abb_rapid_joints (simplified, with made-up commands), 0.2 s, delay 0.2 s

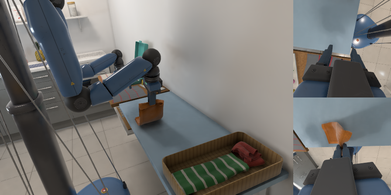R joints -6 -2 115 16 -110 12, 409 -122 161, 0 26 -97, -1 -97 -26, 8. L joints 27 -5 107 24 -111 -110, 369 266 110, 0 -42 -91, -100 0 0, 60. Torso joints 807. Base. Camera 144 -899 540, 27 88 -40, 93 -34 -11
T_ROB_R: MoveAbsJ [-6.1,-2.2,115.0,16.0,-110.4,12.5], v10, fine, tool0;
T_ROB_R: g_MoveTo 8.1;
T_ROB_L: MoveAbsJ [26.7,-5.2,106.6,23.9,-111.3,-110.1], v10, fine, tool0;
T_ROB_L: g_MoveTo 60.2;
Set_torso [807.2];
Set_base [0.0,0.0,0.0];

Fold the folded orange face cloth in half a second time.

T_ROB_R: MoveAbsJ [-5.6,-1.8,115.9,17.1,-111.6,12.3], v30, fine, tool0;
T_ROB_R: g_MoveTo 6.8;
Set_base [0.0,0.1,0.0];
